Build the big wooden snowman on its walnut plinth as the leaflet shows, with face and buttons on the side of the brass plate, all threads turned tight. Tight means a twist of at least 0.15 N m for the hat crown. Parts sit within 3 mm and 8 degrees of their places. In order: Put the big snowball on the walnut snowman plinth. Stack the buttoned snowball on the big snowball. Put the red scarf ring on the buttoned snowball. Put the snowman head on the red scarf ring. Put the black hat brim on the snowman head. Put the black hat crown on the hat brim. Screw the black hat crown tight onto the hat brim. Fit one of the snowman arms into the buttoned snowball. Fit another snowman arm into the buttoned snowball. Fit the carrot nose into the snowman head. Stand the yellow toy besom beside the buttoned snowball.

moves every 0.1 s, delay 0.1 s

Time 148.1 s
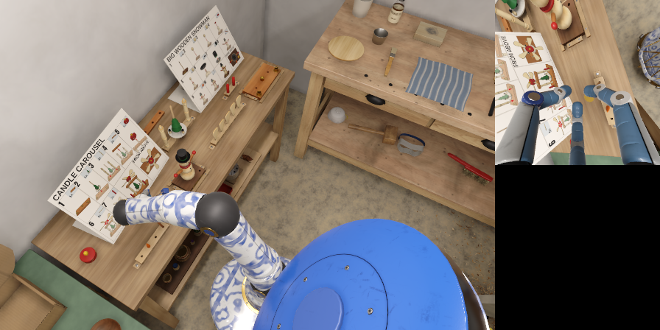C559 R417776368497591542514542410023t500480647i517510646m483510646e486675324

R483537462474497498500
R486545468474498498500
R490544478479499499500
R494537487487499500500
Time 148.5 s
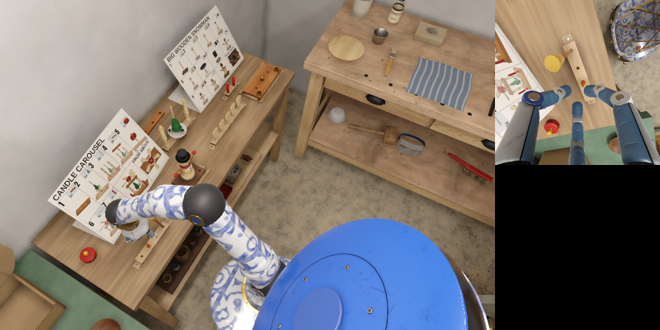C559 R410794351501600506518505402023t500480647i517510646m483510646e475684335

R497524494493499501500
R499512498
R500505500
R500503500
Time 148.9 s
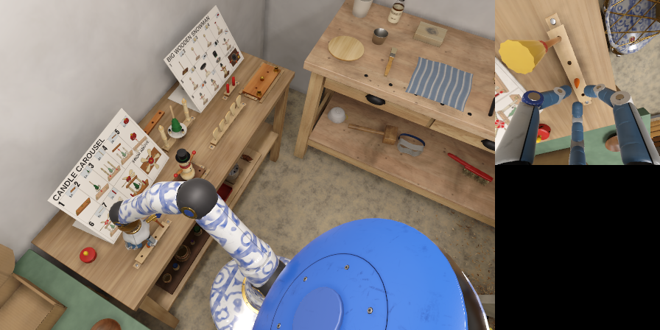C559 R410801349500600500519500402023t500480647i517510646m483510646e472687339

R500502500
hold
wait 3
R500502501i499499500m501500500
R500506501
